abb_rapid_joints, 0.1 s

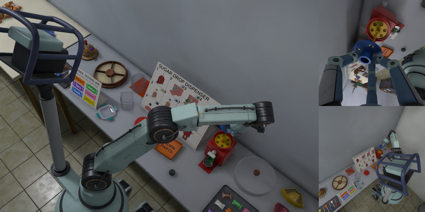R joints 41 31 54 31 100 145, 472 -264 288, 10 44 -89, -99 10 -6, 16, tips 0 -37 148, 6 3 145, -4 2 144. Torso joints 180. Base. Camera -220 -511 1324, 44 41 -80, 69 -72 1
MoveAbsJ [41.5,30.9,53.6,30.7,100.1,145.0], vmax, fine, tool0;
g_MoveTo 16.2;
Set_thumb [0.0,-36.8,147.8];
Set_index [5.9,2.8,144.7];
Set_middle [-4.3,2.5,144.2];
Set_torso [180.3];
Set_base [0.0,0.0,0.0];

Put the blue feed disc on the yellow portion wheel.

MoveAbsJ [40.9,28.9,56.8,29.1,97.1,144.9], vmax, fine, tool0;
g_MoveTo 1.2;
Set_thumb [0.0,-9.7,137.9];
Set_index [-5.1,-15.1,132.1];
Set_middle [4.8,-15.0,132.9];
Set_base [0.1,0.0,0.0];
